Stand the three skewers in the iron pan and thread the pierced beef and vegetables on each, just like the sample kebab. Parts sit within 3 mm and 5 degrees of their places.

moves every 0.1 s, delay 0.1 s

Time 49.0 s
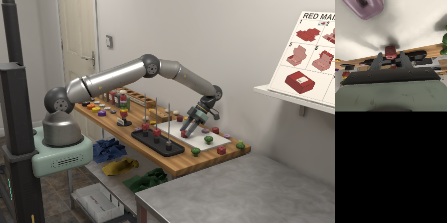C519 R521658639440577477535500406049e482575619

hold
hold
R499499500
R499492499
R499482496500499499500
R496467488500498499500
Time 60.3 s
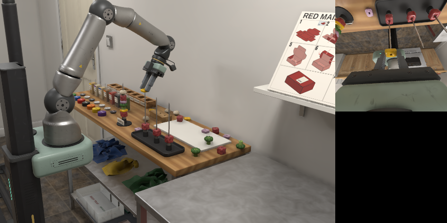C519 R476608646456585470557500418033e439521610

R500516500
R500522500
R500530500
R501536500e516511505
R500538500
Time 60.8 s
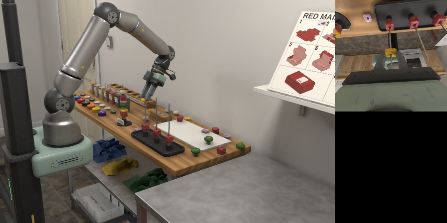C519 R476621646456585470557500418033e442524612

R500538500
R500536501
R500534500
R500528500
R500521500
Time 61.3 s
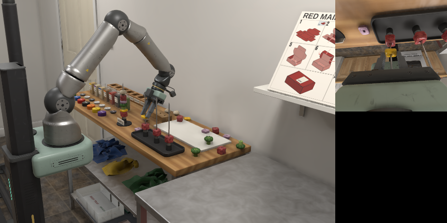C519 R476641646456585470557500418033e451531616

R500513500
R500507500
R500503500
hold
hold
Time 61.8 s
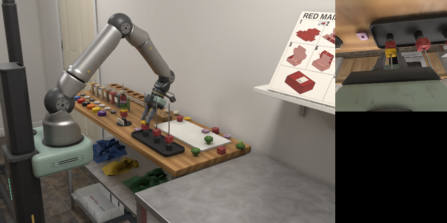C519 R476646646456585470557500418033e454534618

R500500500500499500519
hold
R500500500500500500500
hold
R501499501500501500500
R504498503500504500500
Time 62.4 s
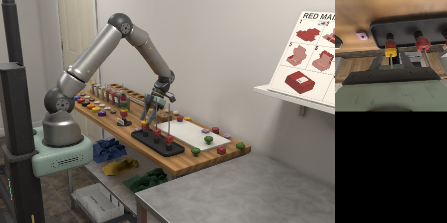C519 R476646646457585470557500418052e454534618

R508496507500508500500
R513493517500515500500
R516492526500522500500
R514495534500527500500
R511498540500528500500
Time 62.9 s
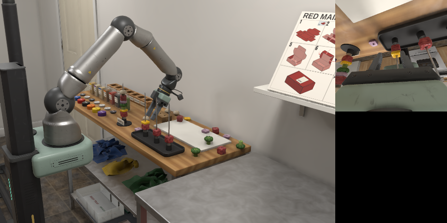C519 R482643655450585483533500405052e457537619

R507501544500529499500
R503503546500529499500
R500504547501528500500
R499505548501528500500
R497506549501529500500
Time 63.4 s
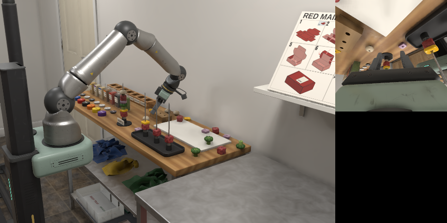C519 R485644680448585511479500402052e459542624

R497506549500529500500
R497507548500529500500
R496507547501529499500
R496507547501529499500
R496507548500529500500
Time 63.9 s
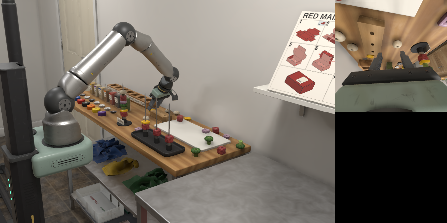C519 R484648706462585537430500428052e456544631

R496508548500529500500
R496507547500529499500
R497507546500528499500
R496508546501528499500
R497507540501525499500
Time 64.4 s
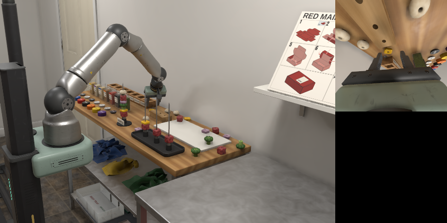C519 R482652732486585551403499475052e448547644

R497505532500520499500
R498503522500514499500
R498503513500508499500
R500501506500504499500
hold
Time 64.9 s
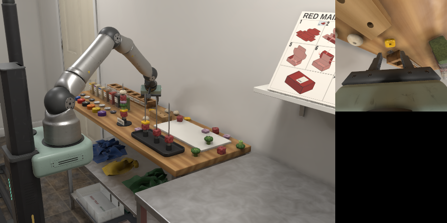C519 R481654746502585553400500503052e438551655

R500500501
hold
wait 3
R500508500
R499516500
R500520500
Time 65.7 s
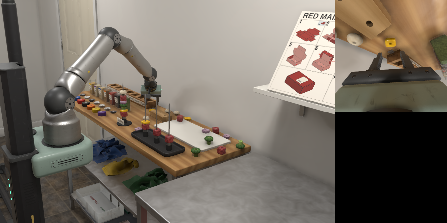C519 R481655746502585553400500504052e438552656

R500519500
R500514500
R500509500
R500504500
hold
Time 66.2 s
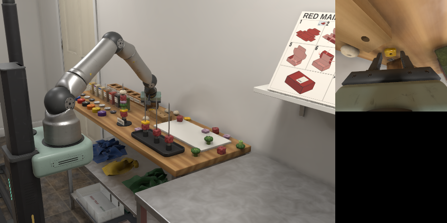C519 R481664746502585553400500504052e441556657

R500500500500500501500
hold
hold
R500500501500500500479
hold
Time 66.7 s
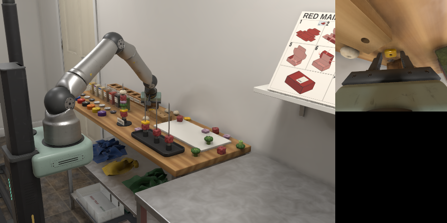C519 R481664746502585553400500504052e441557657

R500500500
hold
R500499500
R500493499
R500485496500498500500
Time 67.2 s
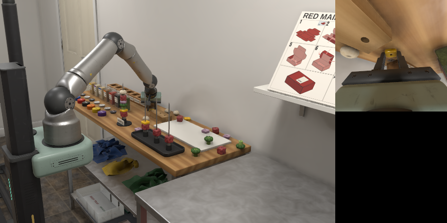C519 R481664746502585553400499504033e441557657

R501476485500491500500
R502470473500484500500
R503468462501478500500
R503469455501474500500
R503470451500472500500
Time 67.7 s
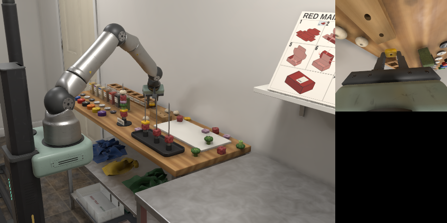C519 R482649733488584552403500477033e445546646

R503471450500472501500
R503472450500472501500
R503472449500472500500
R503472449499472500500
R503473448499472501500
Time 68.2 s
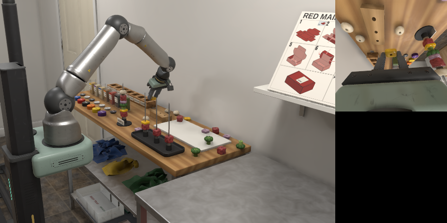C519 R483633705464585539427501432033e450537629

R504474448500472501500
R504473448500472500500
R503474448499472500500
R504476447499472501500
R505477446500472501500
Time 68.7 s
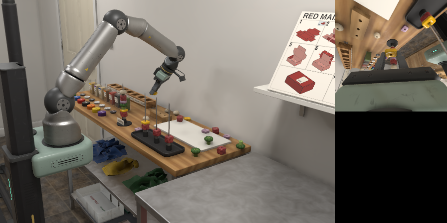C519 R484619677449585516471500404033e450531618

R505478446500472500500
R505480446499472500500
R505482446499472500500
R506486446499472500500
R506489447500473500500e493491483
